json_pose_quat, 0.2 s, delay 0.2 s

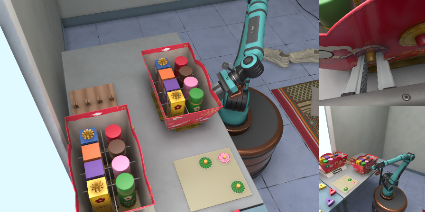R 394 75 91, 78 -29 -56, -34 -94 0, 15. Base. Camera 1160 734 1188, -38 -51 -77, -81 59 1
{"arm": {"position": [0.394, 0.075, 0.091], "rotation": [0.082, 0.869, -0.155, 0.462], "gripper": 0.015}, "base": [0.000, 0.000, 0.000]}

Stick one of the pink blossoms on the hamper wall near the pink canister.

{"arm": {"position": [0.395, 0.075, 0.091], "rotation": [0.082, 0.869, -0.155, 0.463], "gripper": 0.025}}
